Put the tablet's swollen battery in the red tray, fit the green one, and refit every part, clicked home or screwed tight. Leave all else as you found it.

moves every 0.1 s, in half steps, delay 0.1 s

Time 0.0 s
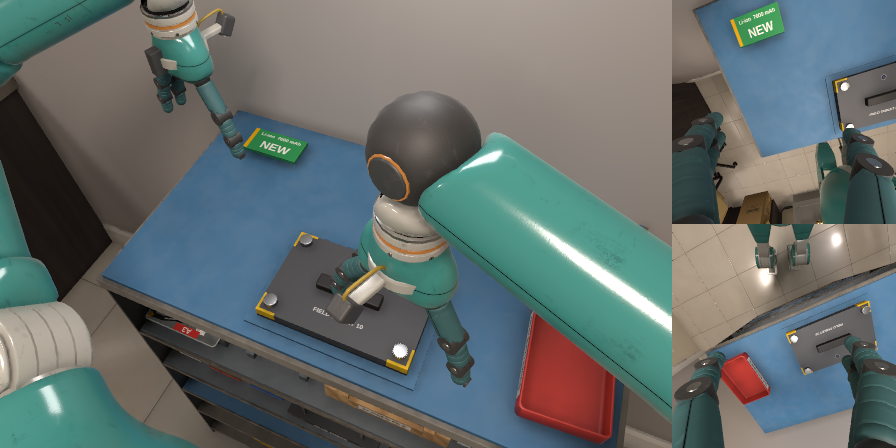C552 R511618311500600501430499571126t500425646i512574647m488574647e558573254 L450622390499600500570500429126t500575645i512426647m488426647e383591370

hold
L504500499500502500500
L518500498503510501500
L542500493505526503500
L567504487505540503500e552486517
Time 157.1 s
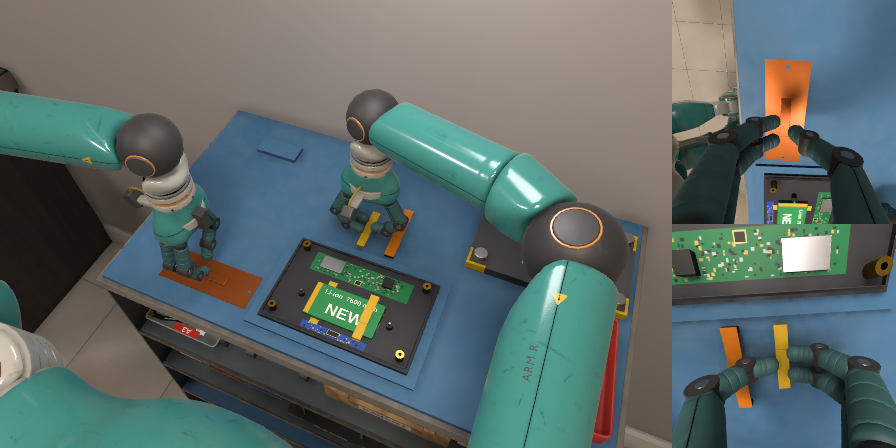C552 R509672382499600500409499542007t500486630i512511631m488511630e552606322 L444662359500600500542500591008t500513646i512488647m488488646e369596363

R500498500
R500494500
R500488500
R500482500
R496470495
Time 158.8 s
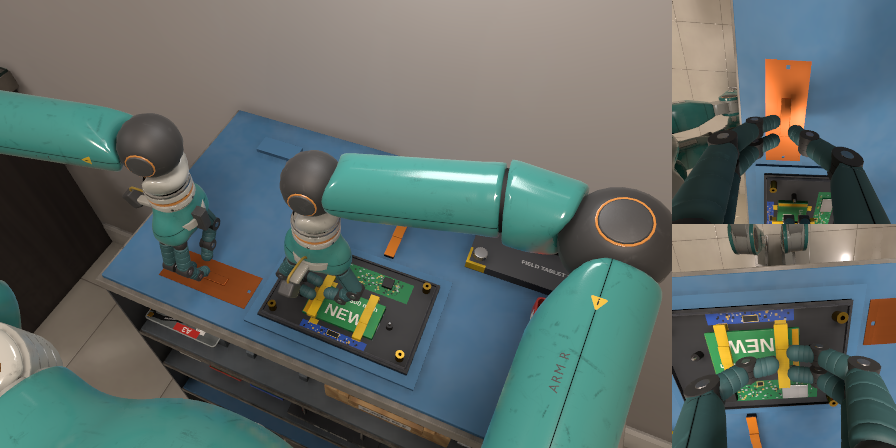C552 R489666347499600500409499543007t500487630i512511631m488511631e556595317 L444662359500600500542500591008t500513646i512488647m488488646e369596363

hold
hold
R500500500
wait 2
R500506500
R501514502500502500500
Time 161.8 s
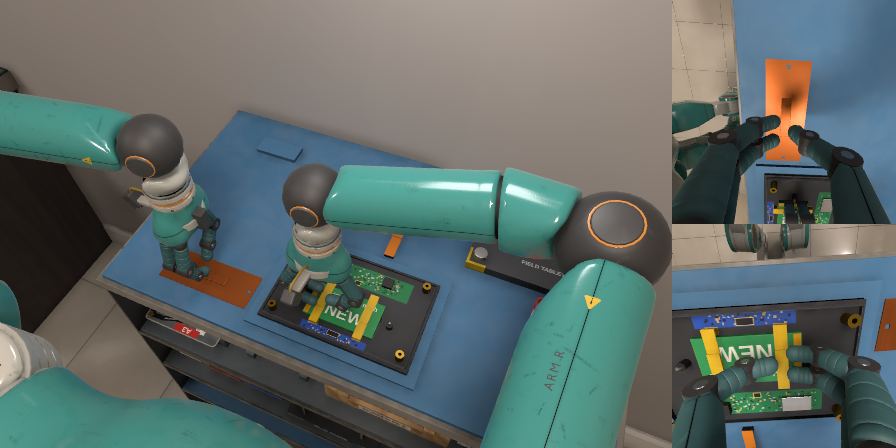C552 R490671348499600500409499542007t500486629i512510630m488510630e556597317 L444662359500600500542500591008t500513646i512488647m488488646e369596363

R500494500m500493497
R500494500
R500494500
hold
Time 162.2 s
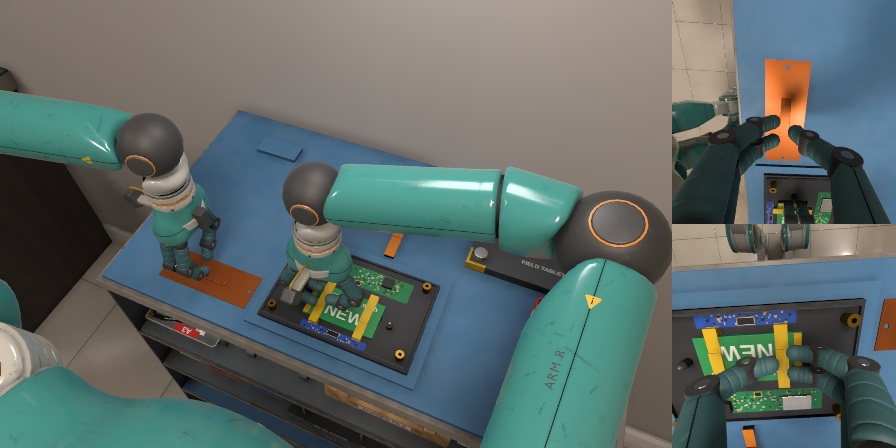C552 R490670348499600500409499542007t500486630i512510631m488510631e556597317 L444662359500600500542500591008t500513646i512488647m488488646e369596363

hold
R500498500t500506496i500495497m500495497
R500500500t500502499i500498499m500498499
Rt500499500i500501500m500501500
R500496500
R500480500t500498500i500502500m500502500
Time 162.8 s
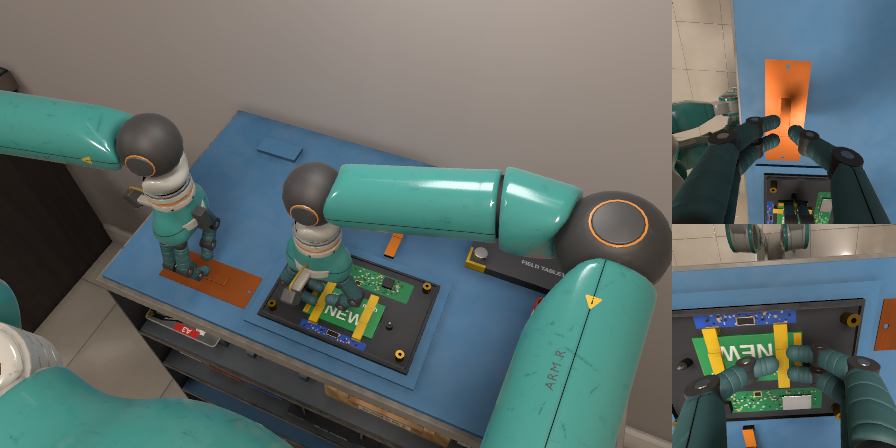C552 R490670348499600500409499542007t500486630i512510631m488510631e556597317 L444662359500600500542500591008t500513646i512488647m488488646e369596363

R506464504t500495500i500506500m500506500
R524466524t500493500i500509500m500508500
R545476547i500507500m500507500e515496489
R560490562t500497500e518504490
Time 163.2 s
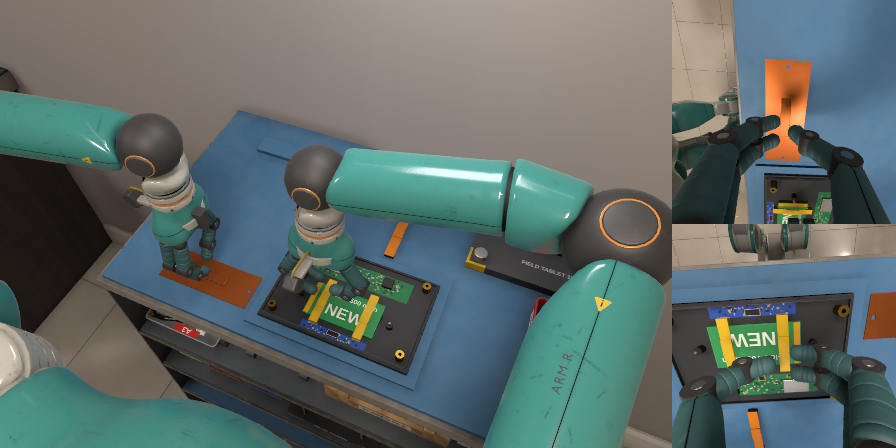C552 R492664350499600500410499543016t500482630i512515631m488515631e558595316 L444662359500600500542500591008t500513646i512488647m488488646e369596363

R572498573e515512495
R575502576e512516498
R573502575
R567502569502498499500
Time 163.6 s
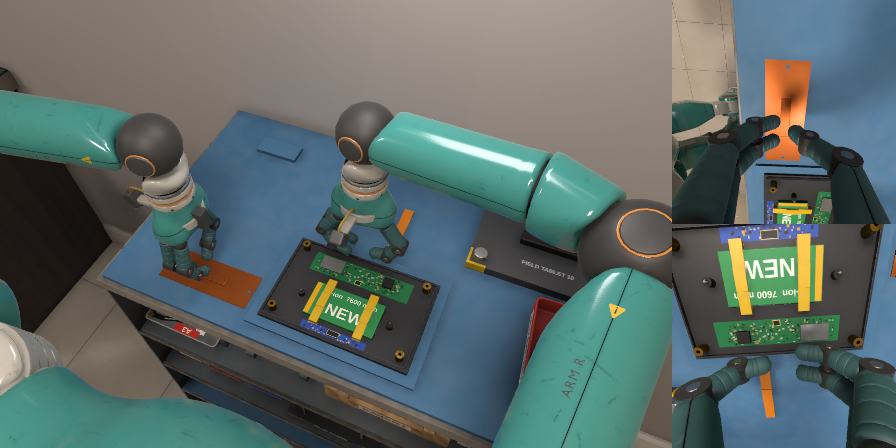C552 R507663365499600500409499543023t500479630i512519631m488519631e561597314 L444662359500600500542500591008t500513646i512488647m488488646e369596363

R557502559
R539506542
R520512523
R509510510
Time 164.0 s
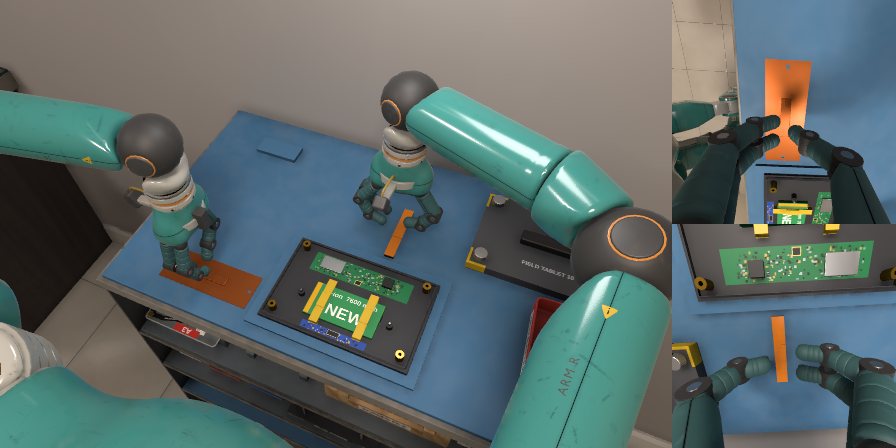C552 R519663378499600500409499542023t500479630i512519631m488519631e561601316 L444662359500600500542500591008t500513646i512488647m488488646e369596363

hold
R501500502
hold
R500500500
hold
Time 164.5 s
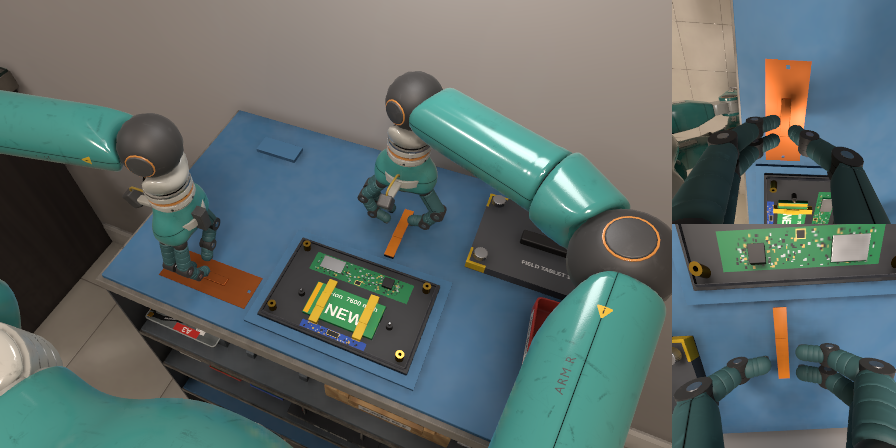C552 R521665379499600501409499542023t500479630i512519631m488519631e561602316 L444662359500600500542500591008t500513646i512488647m488488646e369596363

hold
R500506500
R500512500
R500522500
R500528500e499506503
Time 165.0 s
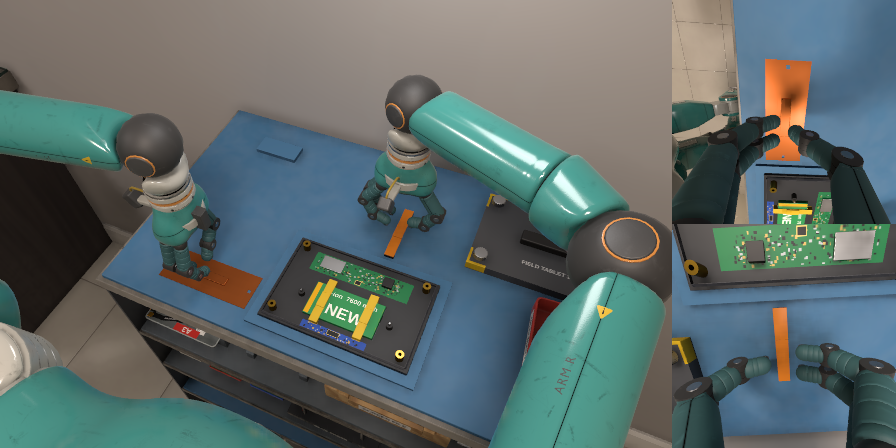C552 R521666379499600501409499542023t500479630i512519631m488519631e561603316 L444662359500600500542500591008t500513646i512488647m488488646e369596363

R499526498
R499518498
R500514500
R500508500
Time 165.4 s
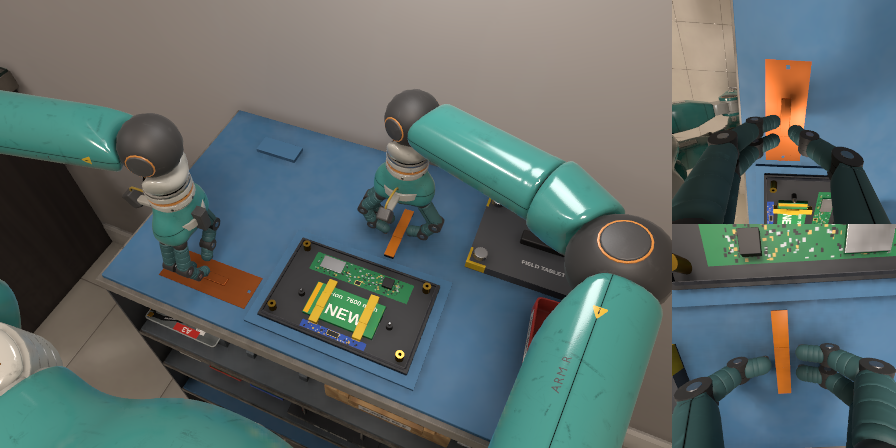C552 R521671379499600501409499542023t500479630i512519631m488519631e561605317 L444662359500600500542500591008t500513646i512488647m488488646e369596363

R500504500
R500502500
hold
Rt500507500i500495500m500495500
hold
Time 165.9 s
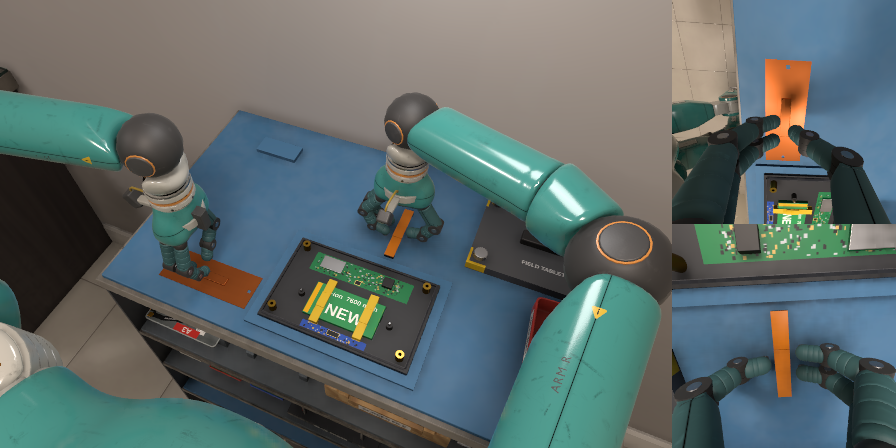C552 R521672379499600501409499542023t500479630i512519631m488519631e561605317 L444662359500600500542500591008t500513646i512488647m488488646e369596363

Ri500495500m500495500
Rt500504499i500494499m500494499
Ri500495500m500495500
Rt500503500i500495500m500495500
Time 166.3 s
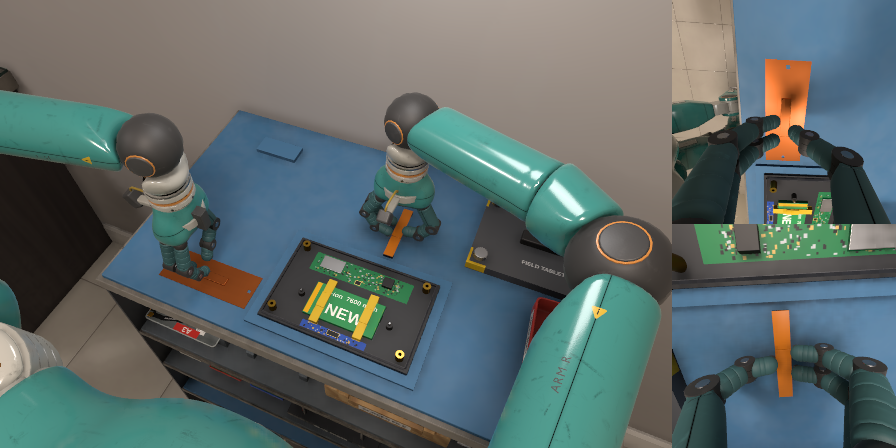C552 R521672379499600501409499542011t500486630i512514631m488514631e561605317 L444662359500600500542500591008t500513646i512488647m488488646e369596363

Rt500500499i500499499m500499499
Rt500502497i500498498m500498498
Rt500504496i500496497m500497497
Ri500497498
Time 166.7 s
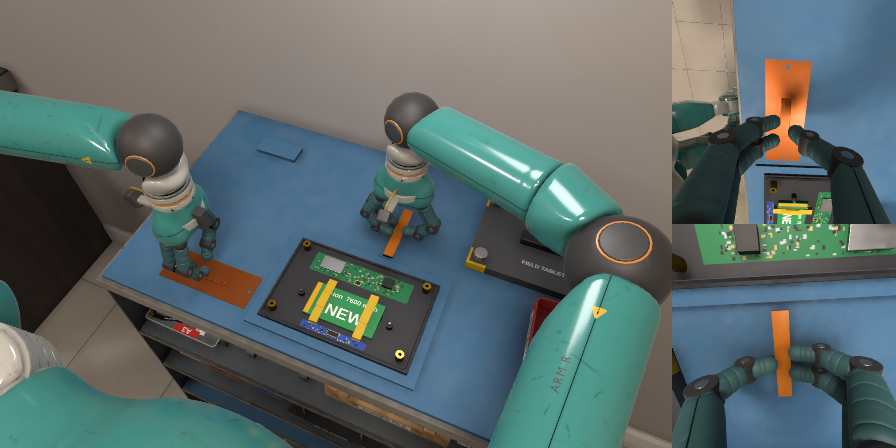C552 R521672379499600501409499542010t500485630i512512631m488512631e561605317 L444662359500600500542500591008t500513646i512488647m488488646e369596363

Rt500506497i500495498m500495498
hold
hold
R500498500
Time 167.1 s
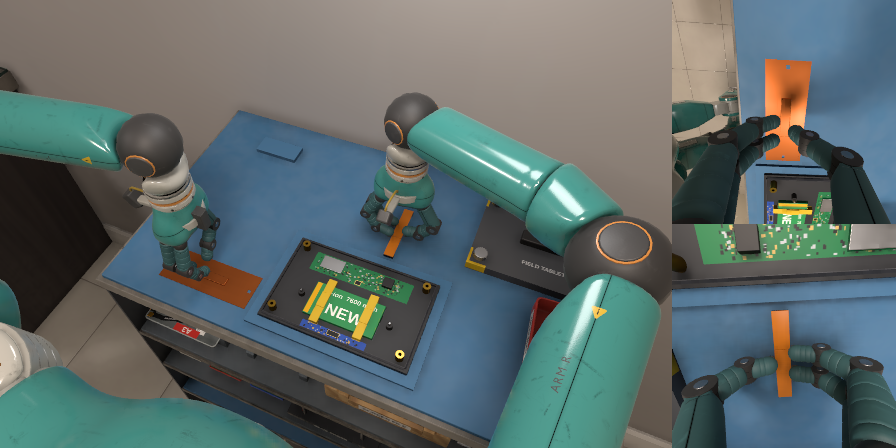C552 R521672379499600501409499542010t500485630i512512631m488512631e561605317 L444662359500600500542500591008t500513646i512488647m488488646e369596363

R500494500
R500488500
R500482500
R496470495
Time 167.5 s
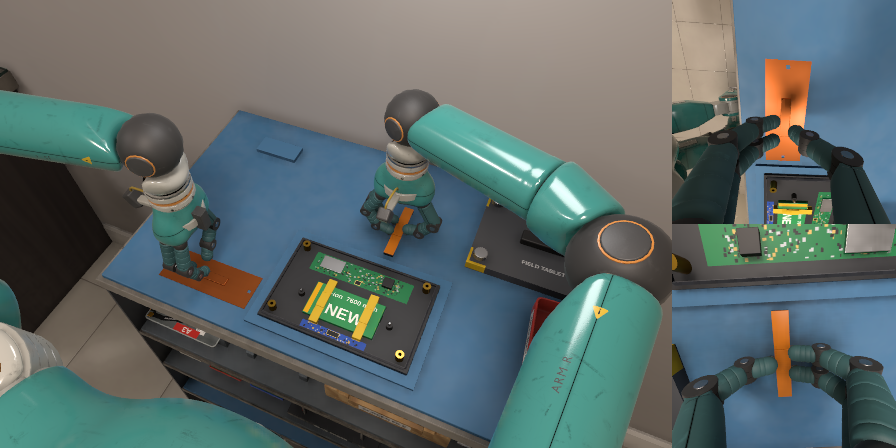C552 R521671379499600501409499542010t500485630i512512631m488512631e561605317 L444662359500600500542500591008t500513646i512488647m488488646e369596363

R489458485
R471466455
R451482426e515472481
R439494408e513472481
